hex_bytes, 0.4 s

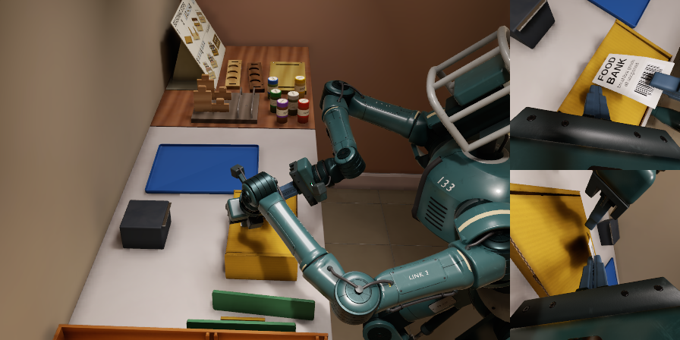R 44 848 1167, -86 51 4, -51 -86 3, 0. L -28 881 1112, -16 84 53, 96 0 29, 0. Base. Camera 1005, 0 55 84, 100 1 0

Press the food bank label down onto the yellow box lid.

802663833800800800FFF9408C3963800800800FFD800800800
